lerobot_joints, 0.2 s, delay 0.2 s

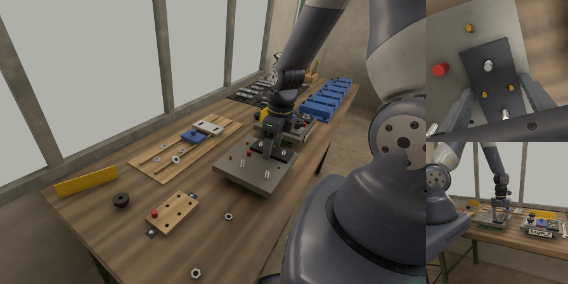R joints 38 40 114 0 26 -37, 321 -204 62, 0 0 -100, -1 -100 0, 67. Torso joints 535. Base. Camera 157 352 438, 48 -69 -54, -81 -58 2
{"j1.pos": 37.9, "j2.pos": 40.3, "j3.pos": 114.0, "j4.pos": -0.2, "j5.pos": 25.8, "j6.pos": -36.9, "grip.pos": 61, "t1.pos": 535.1, "forward.pos": 0.0, "left.pos": 0.0, "turn_left.pos": 0.0}

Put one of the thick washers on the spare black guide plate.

{"j1.pos": 33.4, "j2.pos": 35.7, "j3.pos": 110.9, "j4.pos": -0.4, "j5.pos": 33.6, "j6.pos": -32.3, "grip.pos": 61, "t1.pos": 535.0, "forward.pos": 0.0, "left.pos": 0.0, "turn_left.pos": 0.0}
